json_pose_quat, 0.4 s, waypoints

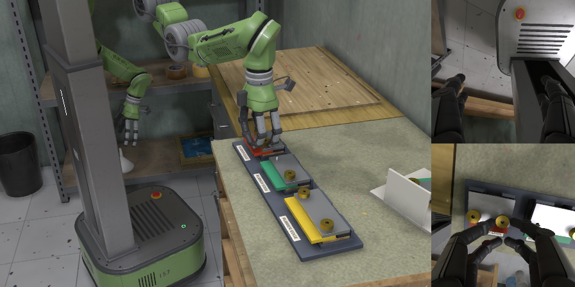R 104 -692 926, 0 0 -100, -9 -100 0, 23, tips 18 -20 147, 18 19 147, -18 9 144, -18 -9 144. L 59 189 552, -42 0 -91, 0 -100 0, 126, tips 18 74 147, 18 -74 147, -18 -74 147, -18 74 147. Base. Camera -451 -1445 1465, 43 75 -50, 85 -53 -5
{"right": {"position": [0.104, -0.692, 0.926], "rotation": [0.002, -0.999, 0.045, -0.002], "gripper": 0.023, "thumb": [0.018, -0.020, 0.147], "index": [0.018, 0.019, 0.147], "middle": [-0.018, 0.009, 0.144], "ring": [-0.018, -0.009, 0.144]}, "left": {"position": [0.059, 0.189, 0.552], "rotation": [0.001, -0.977, 0.000, 0.215], "gripper": 0.126, "thumb": [0.018, 0.074, 0.147], "index": [0.018, -0.074, 0.147], "middle": [-0.018, -0.074, 0.147], "ring": [-0.018, 0.074, 0.147]}, "base": [0.000, 0.000, 0.000]}

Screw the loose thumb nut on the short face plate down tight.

{"right": {"position": [0.110, -0.706, 0.926], "rotation": [-0.001, -0.917, -0.399, -0.002], "gripper": 0.027, "thumb": [0.018, -0.022, 0.147], "index": [0.018, 0.023, 0.147], "middle": [-0.018, 0.020, 0.146], "ring": [-0.018, -0.020, 0.146]}, "left": {"position": [0.059, 0.188, 0.552]}}
